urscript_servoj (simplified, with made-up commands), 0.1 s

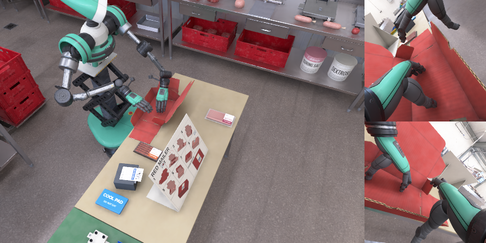R joints 31 61 -48 127 4 -68 74, 505 -222 867, 34 -5 -94, 93 -13 34, 96, tips 15 -36 106, 21 130 107, 4 130 108, -13 131 104, -31 125 83. L joints 61 -1 -49 53 62 -67 -45, 568 -101 817, 0 0 -100, -20 98 0, 90, tips 15 5 124, 21 -99 125, 4 -99 125, -13 -100 122, -28 -99 105. Torso joints 249. Base. Camera 1221 -1162 2119, -27 59 -77, 90 43 1
right: servoj([0.5468, 1.0626, -0.8426, 2.2093, 0.0616, -1.1797, 1.2846])
right: rq_move(0)
right: set_thumb([0.015, -0.036, 0.106])
right: set_index([0.021, 0.130, 0.107])
right: set_middle([0.004, 0.130, 0.108])
right: set_ring([-0.013, 0.131, 0.104])
right: set_little([-0.031, 0.125, 0.083])
left: servoj([1.0574, -0.0200, -0.8501, 0.9258, 1.0852, -1.1630, -0.7837])
left: rq_move(17)
left: set_thumb([0.015, 0.005, 0.124])
left: set_index([0.021, -0.099, 0.125])
left: set_middle([0.004, -0.099, 0.125])
left: set_ring([-0.013, -0.100, 0.122])
left: set_little([-0.028, -0.099, 0.105])
set_torso([0.249])
set_base([0.000, 0.000, 0.0000])

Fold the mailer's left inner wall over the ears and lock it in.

right: servoj([0.5478, 1.0611, -0.8427, 2.2061, 0.0632, -1.1781, 1.2831])
right: set_middle([0.004, 0.131, 0.108])
left: servoj([1.0563, -0.0359, -0.8503, 0.8803, 1.0872, -1.1427, -0.8122])
left: rq_move(18)
left: set_ring([-0.013, -0.099, 0.122])
set_base([0.000, 0.000, 0.0004])
